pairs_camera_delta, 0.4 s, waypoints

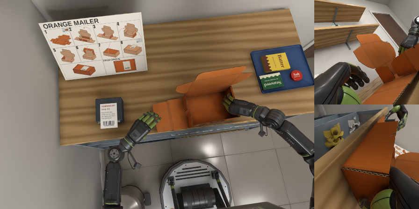R 358 -21 1035, -10 -54 84, -99 13 -4, 4, tips 18 41 123, 20 59 124, 5 60 124, -12 60 121, -27 62 109. L -10 85 981, 58 -38 72, -41 63 66, 54, tips 15 -13 124, 21 -82 125, 4 -82 125, -13 -82 121, -28 -84 109. Base. Camera 1026, 1 -24 -97

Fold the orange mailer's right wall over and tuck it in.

R: position x=+2 y=+2 z=+0 rotation rx=-0.1 ry=-0.2 rz=+0.1 grip=-4 thumb thumb_x=+3 thumb_y=+33 thumb_z=-20 index index_x=+0 index_y=-19 index_z=-8 middle middle_x=+0 middle_y=-9 middle_z=-5 ring ring_x=+1 ring_y=-2 ring_z=-1 little little_x=+0 little_y=-1 little_z=+0 | L: position x=+0 y=+1 z=-1 rotation rx=+0.1 ry=-0.4 rz=+0.1 grip=+1 thumb thumb_x=+0 thumb_y=+1 thumb_z=+1 index index_x=+0 index_y=+0 index_z=+0 ring ring_x=+0 ring_y=+1 ring_z=+0 little little_x=+0 little_y=+0 little_z=+0 | base forward=+0 left=+0 turn_left=+0.0
